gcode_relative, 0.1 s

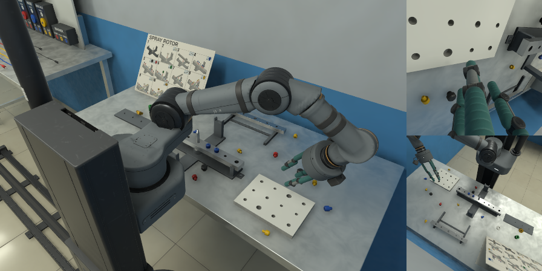R 430 -273 88, 20 53 -82, -80 58 17, 44. Base. Camera -273 -501 777, 61 51 -61, 64 -77 -1

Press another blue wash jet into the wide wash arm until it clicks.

G91 G1 X1.8 Y-18.8 Z-4.4 A-2.1 B5.1 C-7.5 S43.9
